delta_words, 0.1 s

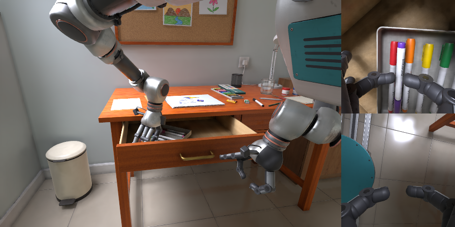R 229 375 456, -32 94 10, -38 -22 90, 22, tips 0 -21 129, 23 103 129, 0 19 130, -23 103 129. L -84 359 678, -14 99 0, 50 7 86, 9, tips 0 16 128, 23 -78 145, 0 -11 130, -23 -78 145. Base. Camera 1013, 0 32 95, 100 0 0

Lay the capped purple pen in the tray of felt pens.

R right 0 open 1t500500500i500499500m500500500r500499500 L up 26 open 8t500503500i500485492m500495500r500486492 B500500500
